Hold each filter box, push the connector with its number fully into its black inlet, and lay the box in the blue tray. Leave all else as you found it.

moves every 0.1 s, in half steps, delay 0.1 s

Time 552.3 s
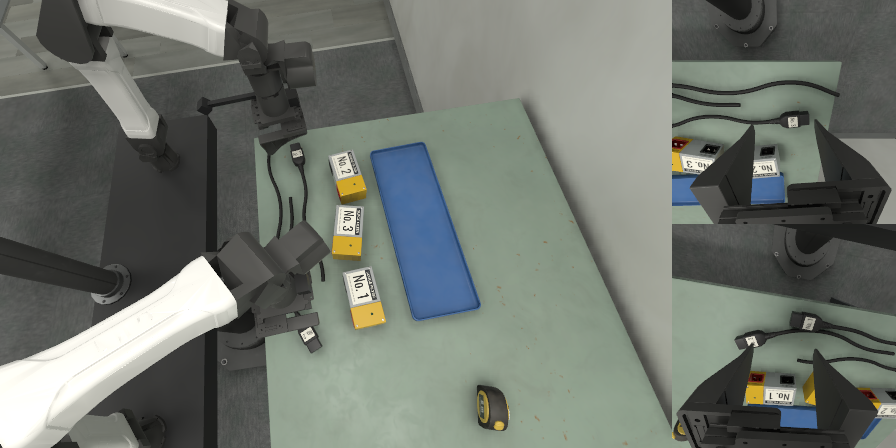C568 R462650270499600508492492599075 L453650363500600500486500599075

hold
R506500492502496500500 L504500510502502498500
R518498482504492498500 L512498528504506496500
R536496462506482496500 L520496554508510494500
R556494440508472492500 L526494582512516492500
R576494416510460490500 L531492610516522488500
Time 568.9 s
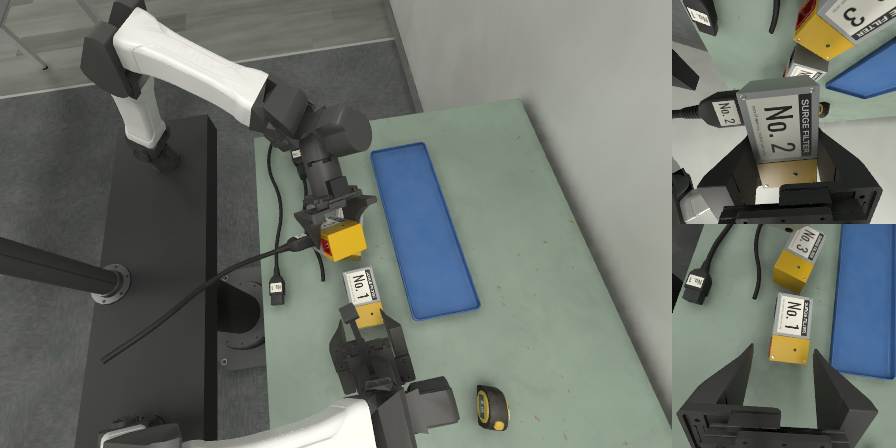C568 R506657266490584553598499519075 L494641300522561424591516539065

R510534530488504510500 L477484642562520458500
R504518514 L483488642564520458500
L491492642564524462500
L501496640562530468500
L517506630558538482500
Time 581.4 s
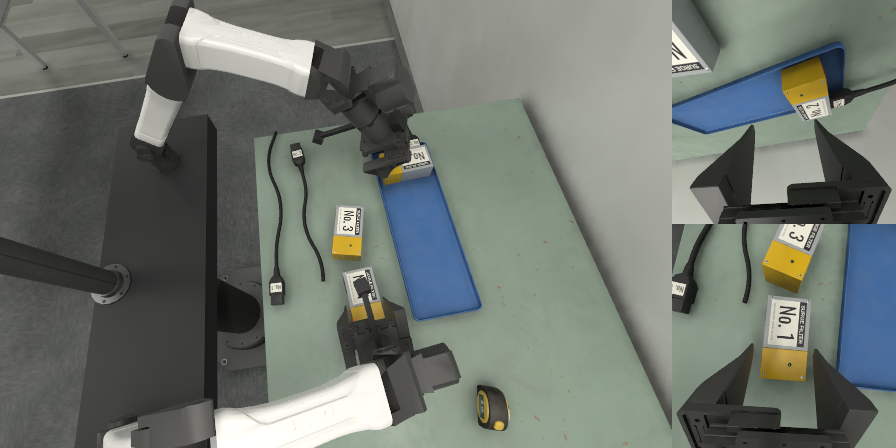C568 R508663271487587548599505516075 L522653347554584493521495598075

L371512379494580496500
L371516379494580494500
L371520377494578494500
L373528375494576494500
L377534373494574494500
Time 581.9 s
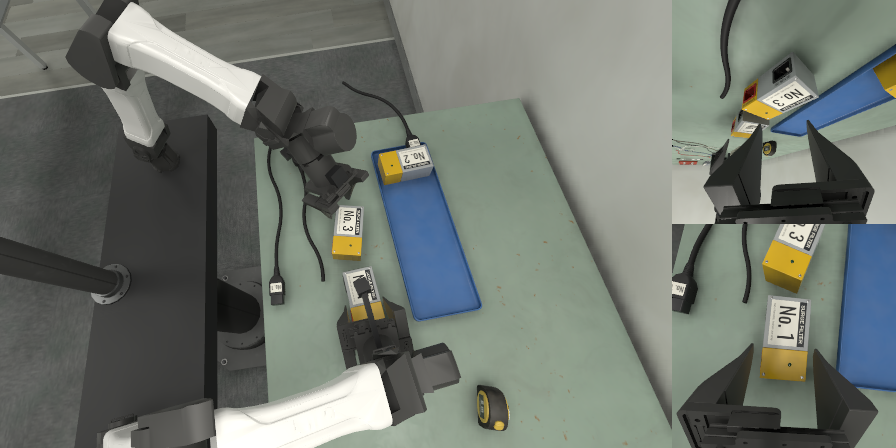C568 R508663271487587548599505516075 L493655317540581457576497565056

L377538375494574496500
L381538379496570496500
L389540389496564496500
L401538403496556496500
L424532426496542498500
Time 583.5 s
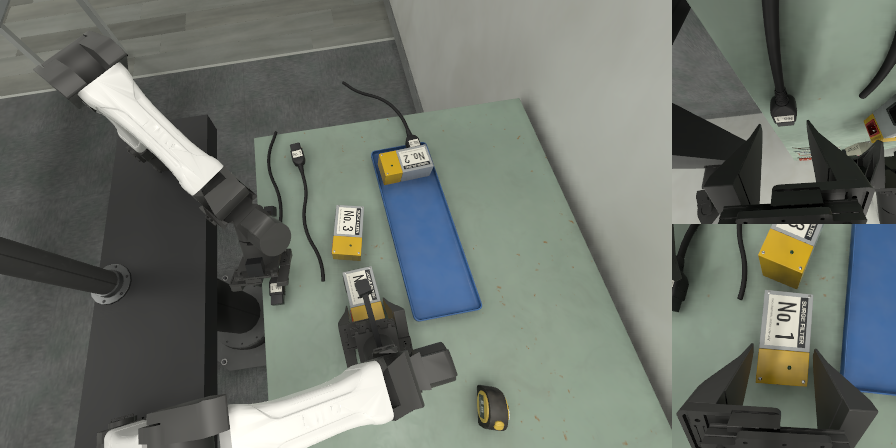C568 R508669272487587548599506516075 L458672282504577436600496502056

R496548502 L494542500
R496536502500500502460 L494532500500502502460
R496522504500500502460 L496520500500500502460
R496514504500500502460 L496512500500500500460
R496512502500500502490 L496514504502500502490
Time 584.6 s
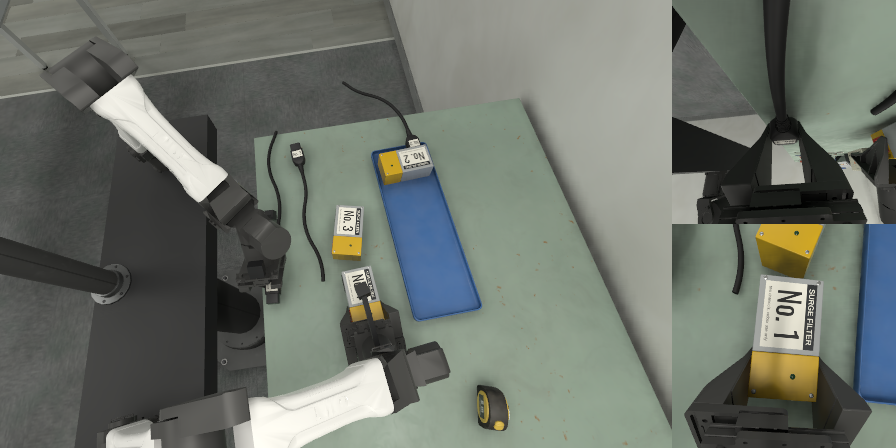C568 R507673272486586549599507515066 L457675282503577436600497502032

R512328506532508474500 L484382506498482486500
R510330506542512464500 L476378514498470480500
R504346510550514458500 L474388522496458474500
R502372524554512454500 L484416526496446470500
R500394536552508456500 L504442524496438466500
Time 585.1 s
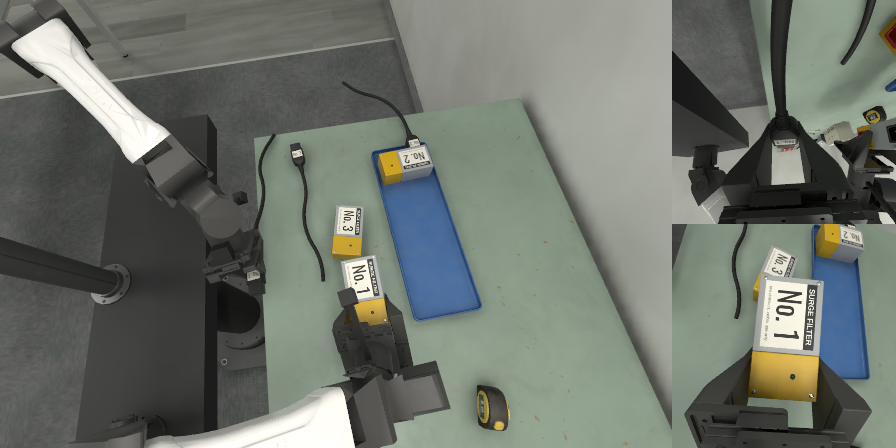C568 R509647272507576565599485507066 L454652285526574438596484521032

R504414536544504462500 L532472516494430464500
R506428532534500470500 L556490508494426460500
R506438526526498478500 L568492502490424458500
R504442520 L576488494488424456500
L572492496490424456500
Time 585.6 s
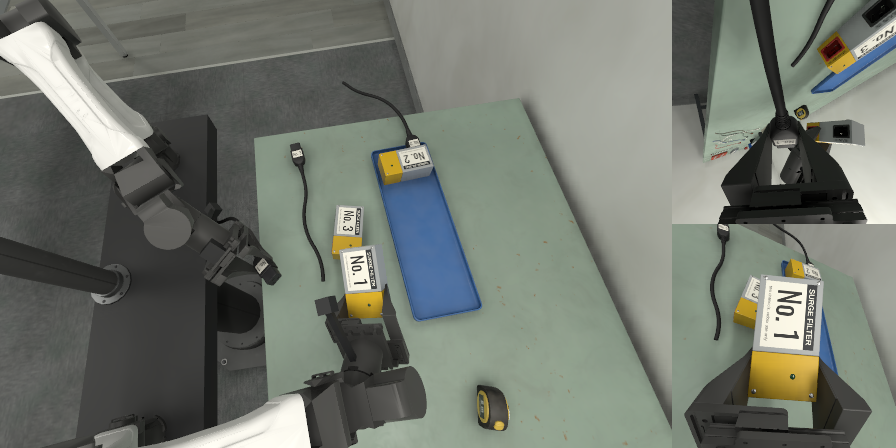C568 R509641276522561576595470497066 L462648288571559463565462566032

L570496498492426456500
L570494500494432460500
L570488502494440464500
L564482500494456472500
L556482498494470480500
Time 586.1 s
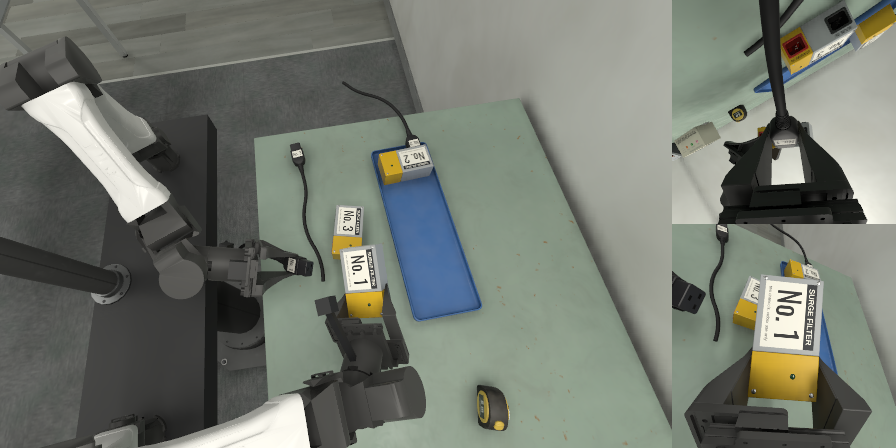C568 R509641276522561576595470497066 L477648289593535505513453587032

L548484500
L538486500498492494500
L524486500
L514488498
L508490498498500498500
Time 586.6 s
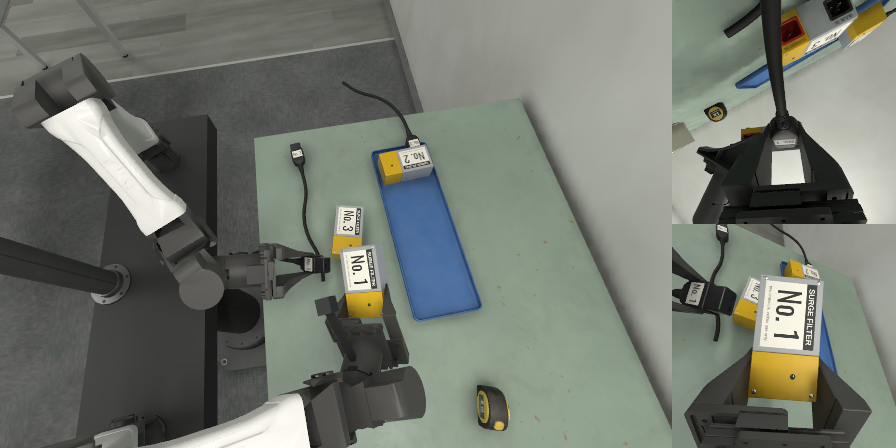C568 R509641276522561576595470497066 L484646290594530513503454589032

hold
hold
hold
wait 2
L510490498498496504500
L514488498498490510500
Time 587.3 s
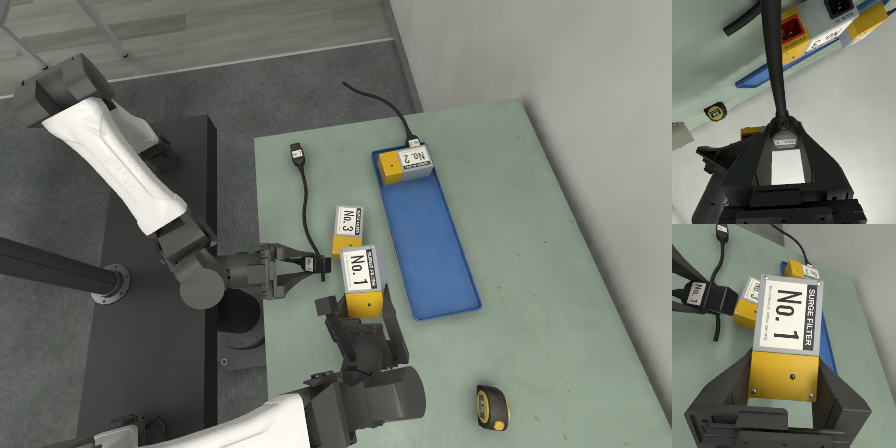C568 R509641276522561576595470497066 L485646290594531513503454589032

L520484496496488514500
L520482496496486516500
L524482498496488514500
L526482500498492510500
L524484502
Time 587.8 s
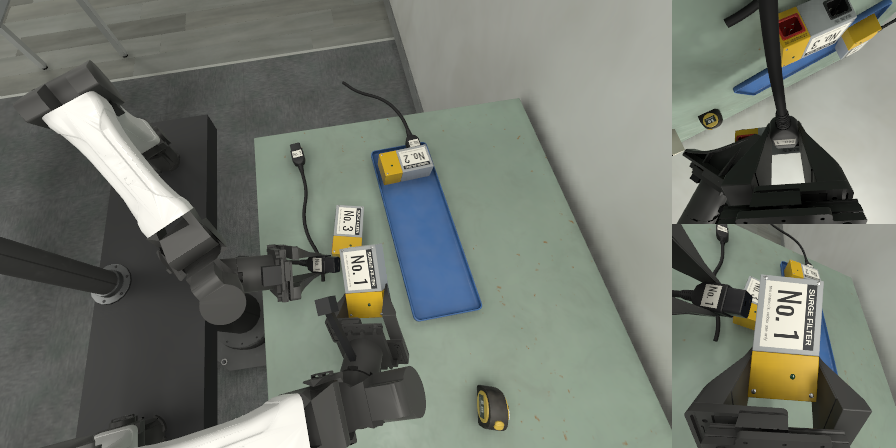C568 R509641276522561576595470497066 L488644289589541520501456590032

L522486504
R500446516514492486500 L518486504
R500446516514492488500 L516488504498498498500
R498446516 L516490510500496496500
R496446516 L516490520
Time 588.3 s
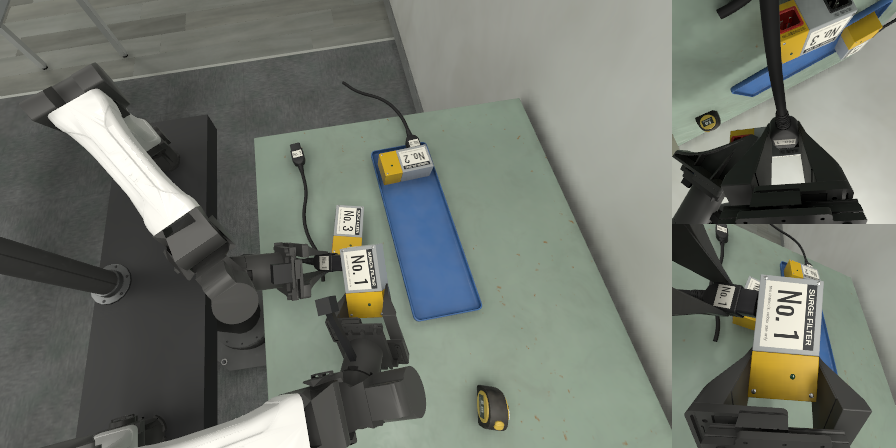C568 R509641276522561576595470496066 L491643290588543520501456590032

R494448514514490488500 L516492526502494496500
R492448514 L516494532504492498500
L514494536504484502500
R490448514516490492500 L516492538502476506500
R482454516516488494500 L522484530498470506500
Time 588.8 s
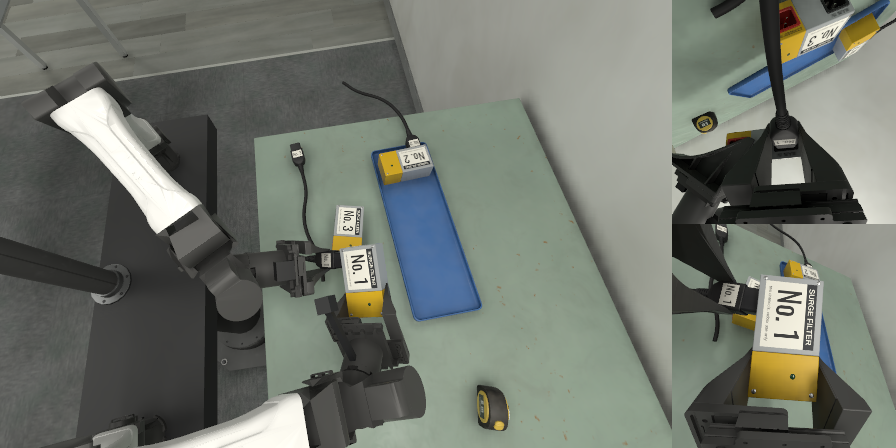C568 R509641276522561576595470496066 L492643291587544522499456590032

R470460524514484496500 L532470524490466504500
R446478528514478504500 L552446518482464490500
R418496536512468514500 L574416514474464472500
R388510543512460524500 L592388519468466454500
R368518545512456530500 L602372523466468444500
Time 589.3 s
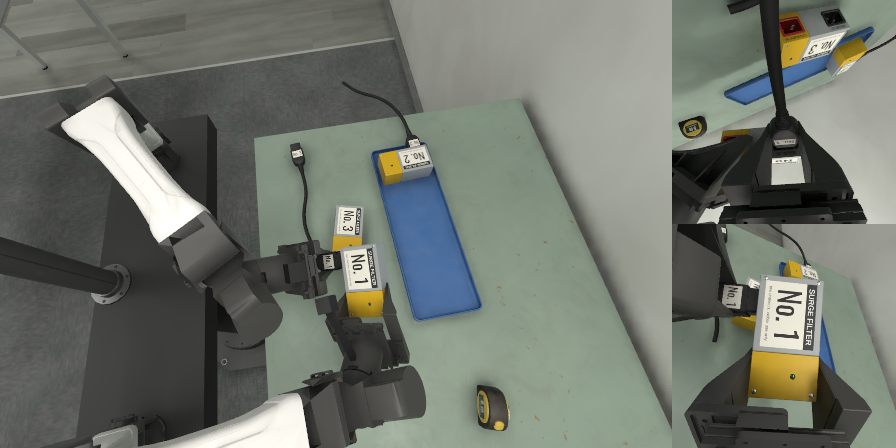C568 R509641276521561577595470497066 L493641290580552531489461591032

R404502537512466518500 L576410514478478460500
R442484530512478506500 L552446504486486476500
R448480530512478504500 L546452504486488478500
R444484530 L546454506
hold
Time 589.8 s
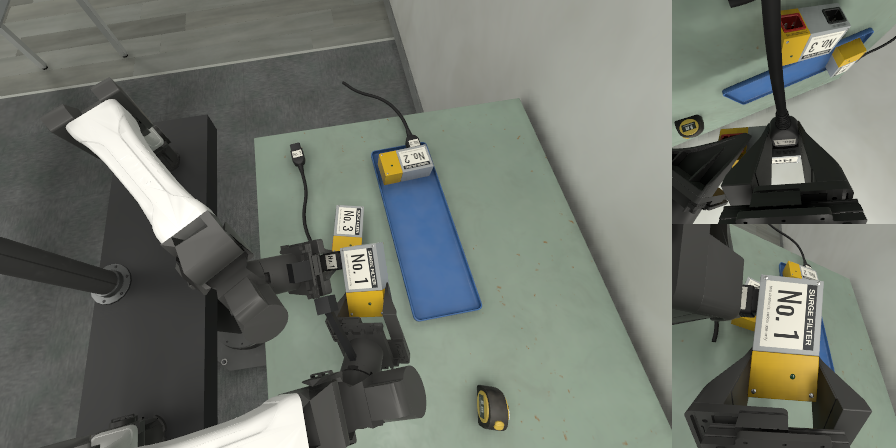C568 R509640276522561576595469497066 L494641290579553532489461591032

R442482530
hold
hold
hold
hold
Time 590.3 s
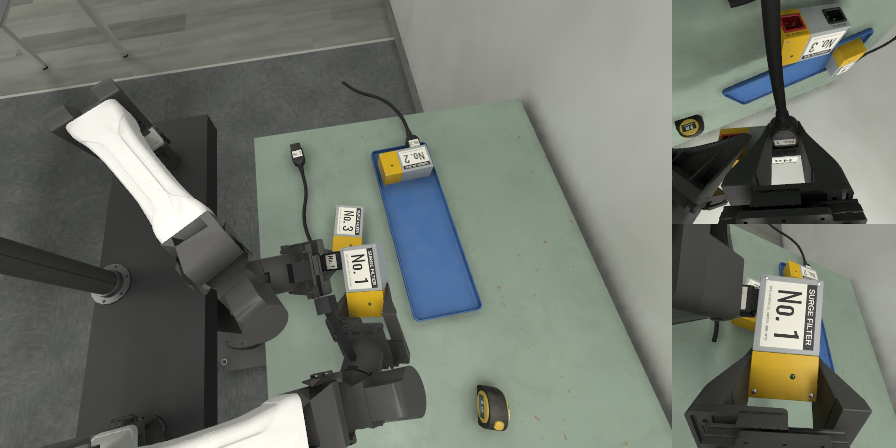C568 R509640276522561576595469497066 L494641290579553532489461592032

hold
hold
hold
hold
hold
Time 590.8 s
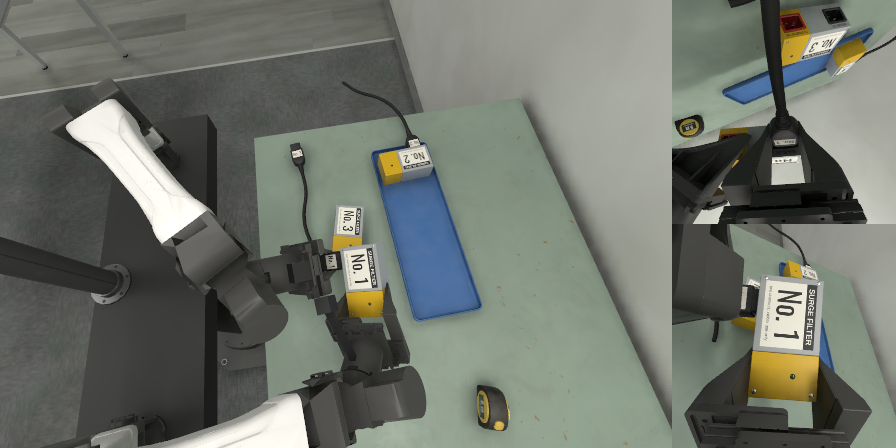C568 R509640276522561576595469497066 L494641290579553532489461592032

hold
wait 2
R434486532512472510500 L550438508482486468500
R420492534514468514500 L560420512476482458500
R386508539514458522500 L580388522468474444500
R346522545514450534500 L602350535460464428500
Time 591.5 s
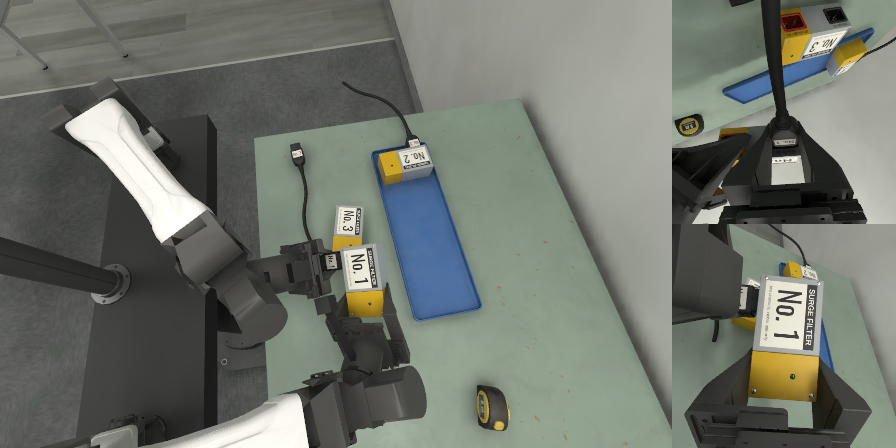C568 R509641276521561576595470497066 L494640290579552531488462592032

R304532549516440548500 L620302553451452410500
R258544551518430564500 L636256571439440392500
R214554552520422580500 L649212589429428374500
R180562554519416592500 L661176601421420358500
R174560552521416594500 L663168603419418356500
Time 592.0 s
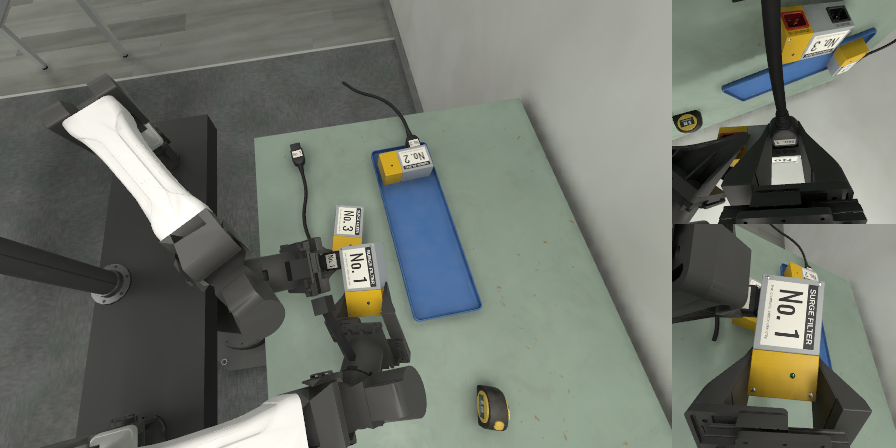C568 R506641277519561577595469501066 L494640291580550532484465592032

R184558550519418592500 L655178597419422360500
R222550548518428582500 L640216577429434378500
R268542547516440568500 L624262555441446398500
R316530543516450554500 L606308537452458418500
R364516539516462538500 L584356518464472440500
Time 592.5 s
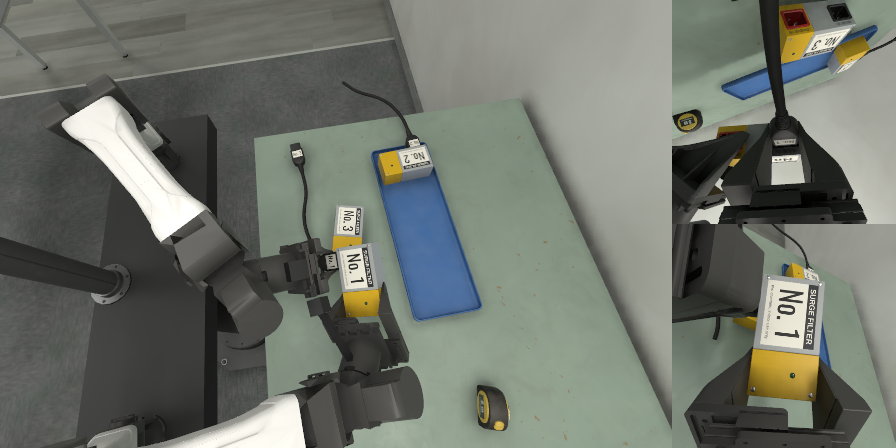C568 R506642277520561577594467502066 L494640291581549532485464592032

R424486530516476518500 L550410508478484464500
R478458518516490500500 L516460502492494488500
R520428504518500486500 L484494500502502506500
R544412494518508478500 L464518498510506518500
R530420498516502480500 L476508498506504512500
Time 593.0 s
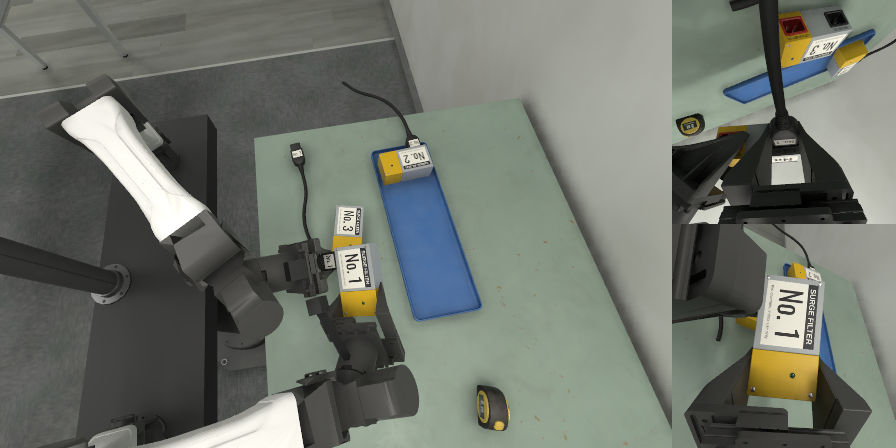C568 R507642276522560577595467499066 L492642290580552530490462592032

R510436508514496486500 L496496500500498500500
R506442508512494486500 L500496500498496498500
hold
L500496498
hold
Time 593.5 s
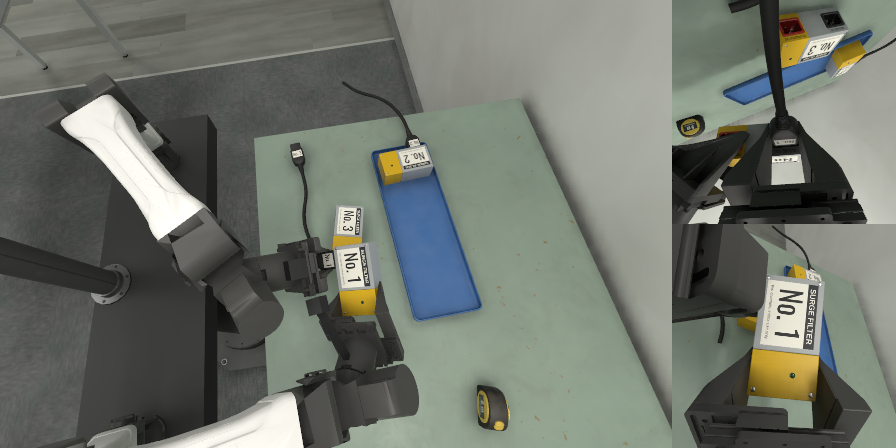C568 R507641276521560577595469498066 L492641290579553530490462592032

hold
L502494498498498496500
hold
hold
hold
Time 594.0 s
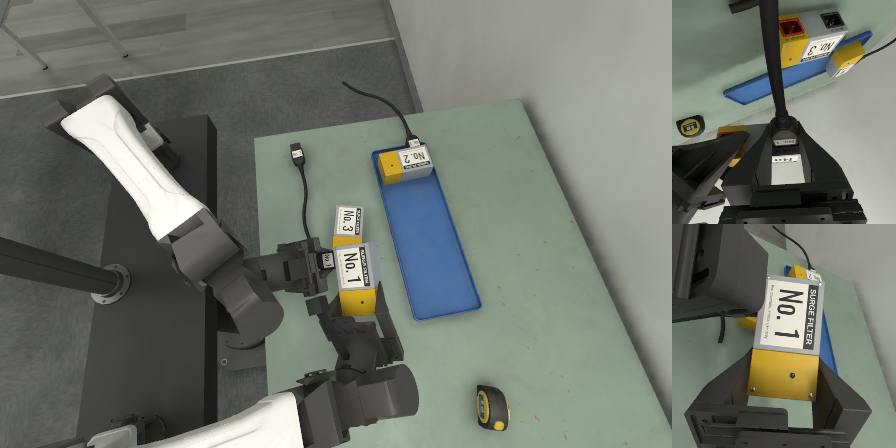C568 R507641276521560577595469498066 L491641290579553530490462592032

hold
hold
R508436510516496486500 L502500500498498498515
R508432512518494486500 L500504500
R508432510 L490502498500500500500
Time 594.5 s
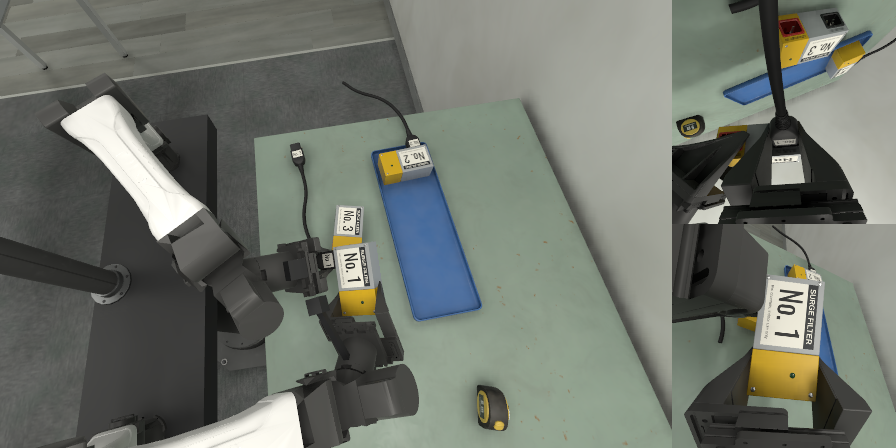C568 R507641276521560577595469498066 L492641290579553531490462592036

L480498500
R506434512 L462488496502500500500
R506434512516494488500 L444476490
R506430504514492490500 L420460488500504502500
R504430498508490492500 L406450491498510506500
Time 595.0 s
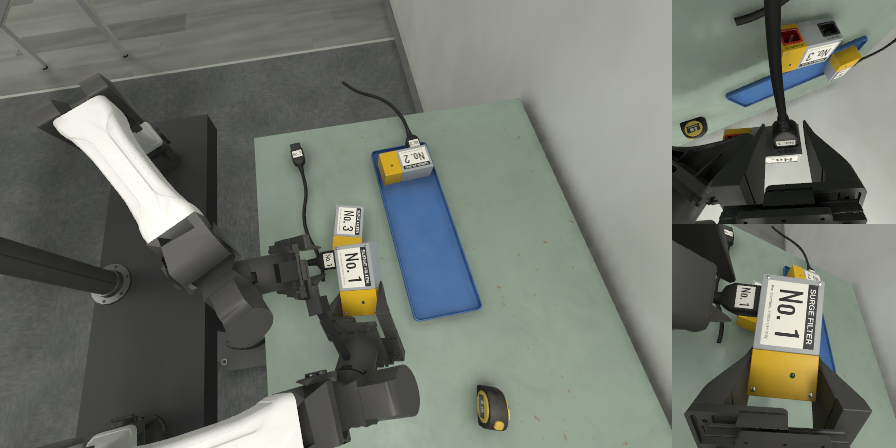C568 R507640276522560577595468498066 L486640289579553531491461592047

R496446490500484500500 L412450503496518512500
R486470484490476510500 L434456514494528522500
R470508474480468522500 L476476520492540532500
R456540468472460530500 L520494520490552540528
R450564468472460532500 L566508520488558540500
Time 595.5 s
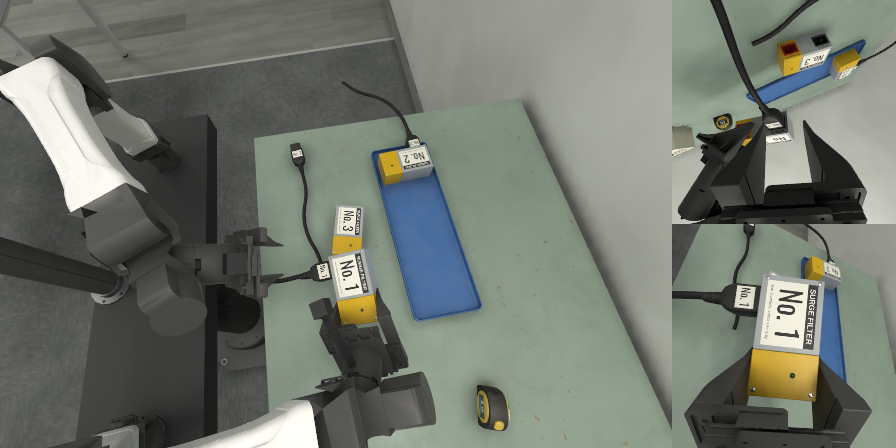C568 R505641272511569571596475510066 L472632288577561519505464593047

R454572474478462530500 L592512519486560536500
R468568482488474524500 L584506516486552528500
R482558492496484516500 L566502510488538518500
R492536502 L540502508492522510500
R496512508 L518504506498510504500
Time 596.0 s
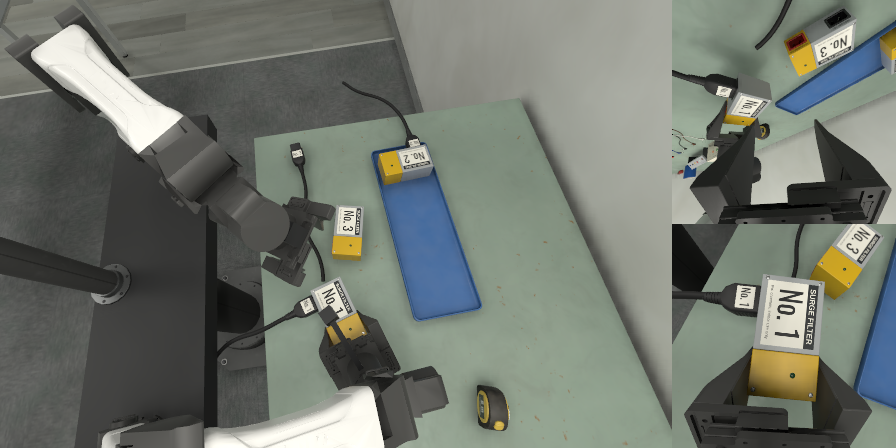C568 R495664263477585547591503540066 L486634293557580483551481584075

R496490516512502504500 L506504502
hold
hold
hold
R494474514
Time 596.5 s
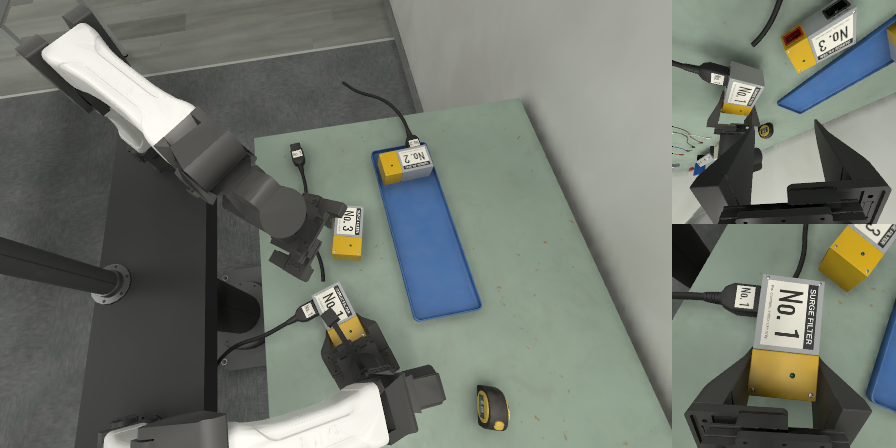C568 R496669262476586545591503542066 L488634294556581480555482582075

hold
hold
hold
hold
hold
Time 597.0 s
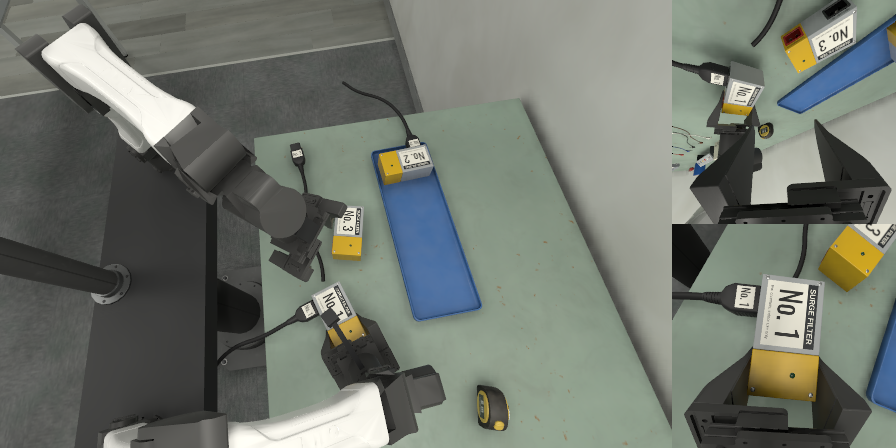C568 R496669262476586546591503542066 L488634294556581480555482582075

hold
R496480516514504508500
R496486518514504510500
R496494520516504510500
R500498518516506510500
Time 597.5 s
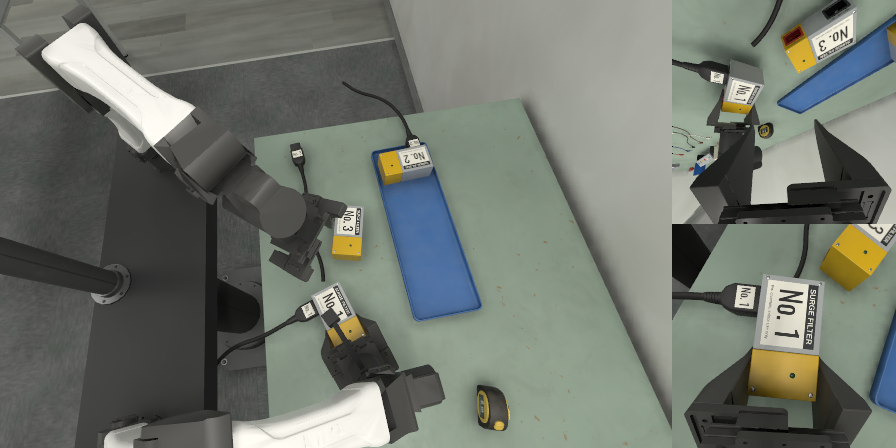C568 R495670262475585546591505542066 L488634294556581480555482582075

R498498518
R496498516514504508500
R496494514
R496494512510504508500
R498498506506502504500
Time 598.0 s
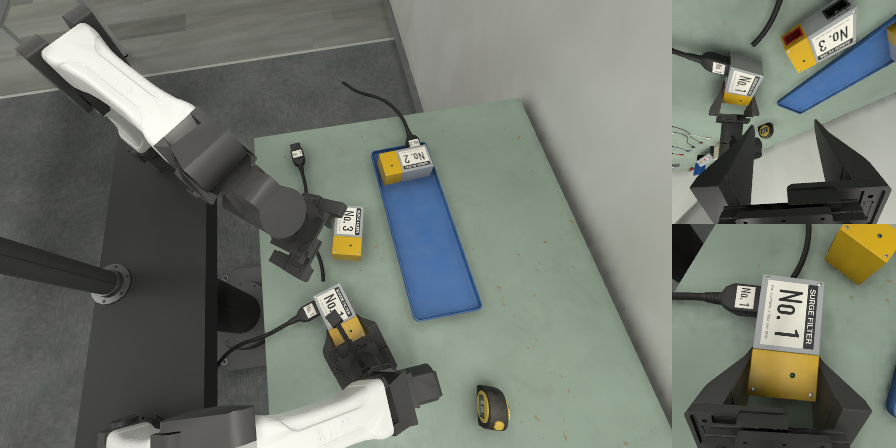C568 R495676262473584547591506541066 L488634294556581480554482582075

R502504498502500502510
R502504498502498500500
hold
R500504500
hold
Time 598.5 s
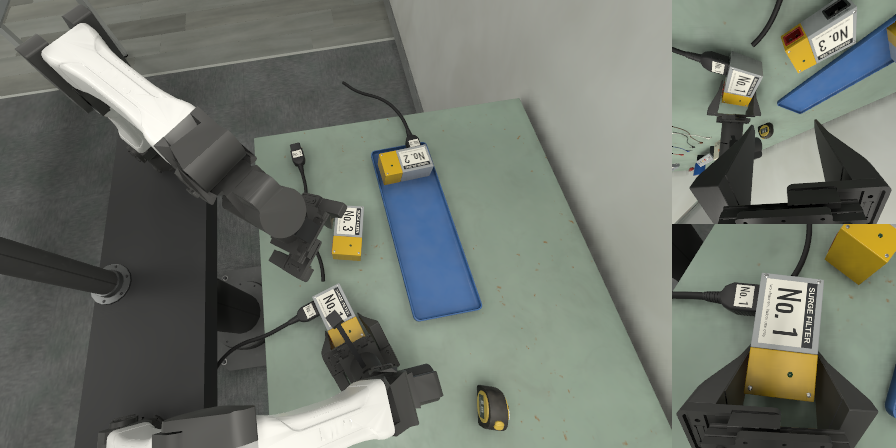C568 R496676262473585546590505542075 L488634294556581480555482582075

hold
R502498500
R502488500
R502474500 L500506496500502502500
R502452500 L504518486498508502500
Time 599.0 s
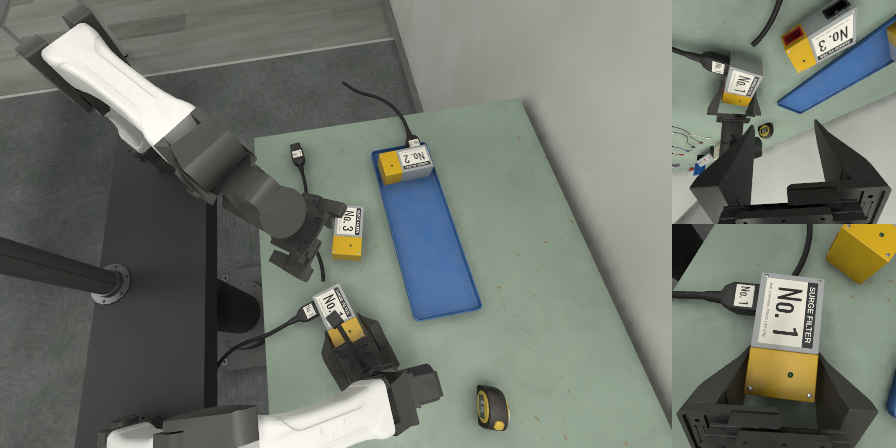C568 R496676262473584546590506542075 L488634294556581480555482582075

R504426494502500498500 L508534472496516502500
R500402482502498494500 L512556446492530500500
R496390464504492490500 L520574426486542500500
R492398442506482482500 L527590400482554498500
R496418424510470474500 L529596384478562496500
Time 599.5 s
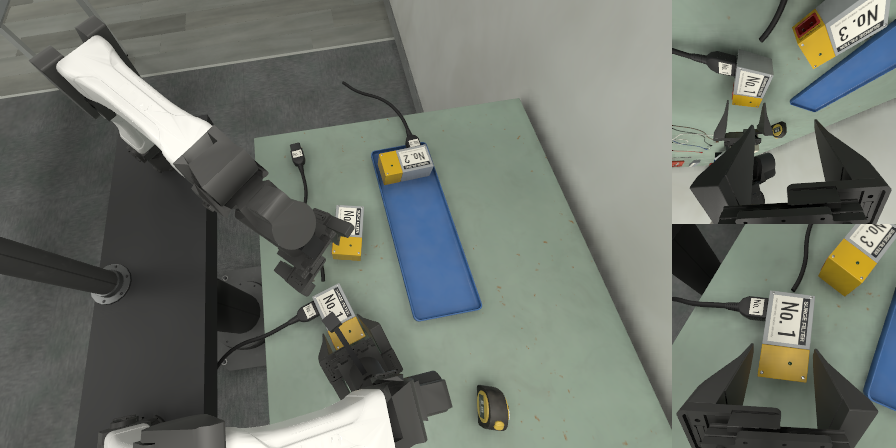C568 R495662259473584547590504544075 L491641286552580468566486574075

R502450416512458466500 L527596386478560496500
R510476420514452462500 L525586402480554496500
R514494438512456464500 L520564426484542496500
R516506456510466470500 L512544446488530496500
R510512474506480482500 L506524468494518498500
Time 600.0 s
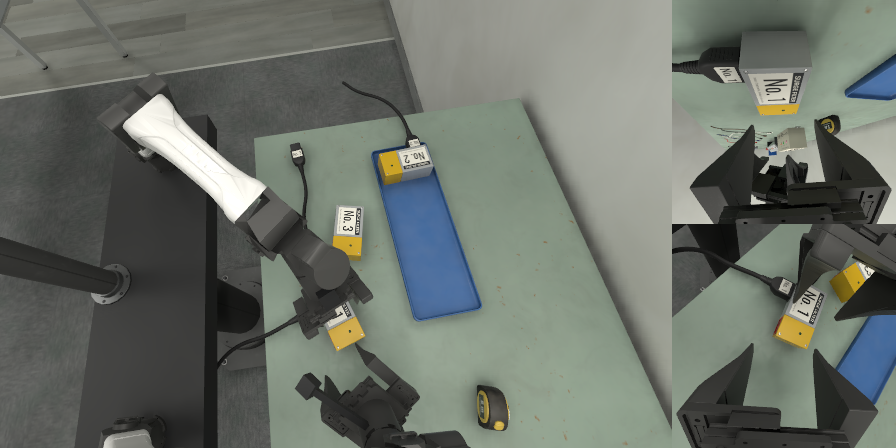C568 R497652244480585548572480566075 L497660265535572439590493543075

hold
hold
R502506498
L500506498
L498516498
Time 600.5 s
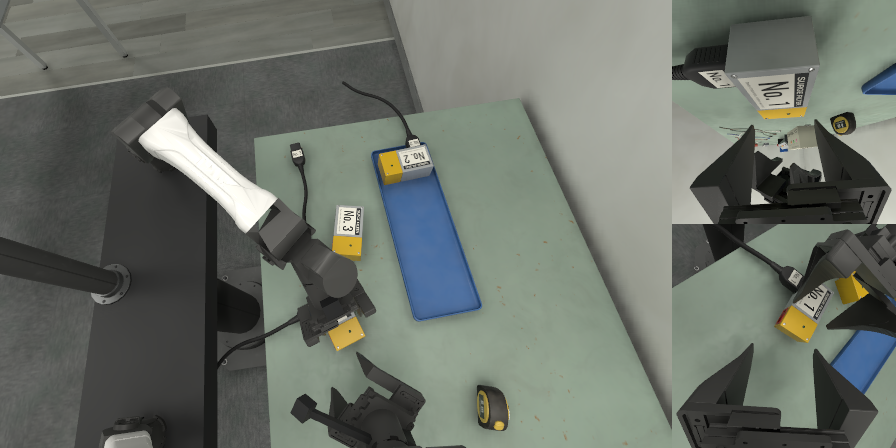C568 R498653241483586548564473572075 L497662261531570435593493537075

L500530502
L498546504500500500500
L494558502
L498562504
L498560502
